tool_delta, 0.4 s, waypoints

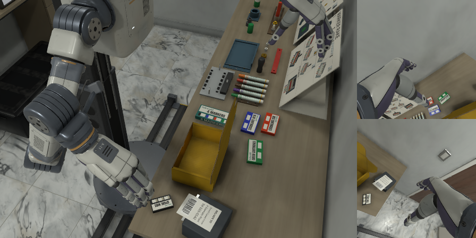R -117 603 368, 0 100 0, 93 0 -38, 96, tips 15 -12 123, 21 106 124, 4 106 125, -13 107 122, -28 104 102. L 284 462 657, 0 100 0, -93 0 38, 96, tips 15 12 123, 21 -106 124, 4 -106 125, -13 -107 122, -28 -104 102. Base. Camera 986, 0 74 67, 100 0 0

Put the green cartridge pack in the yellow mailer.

R499501500500500500500 L501499500 B499538438
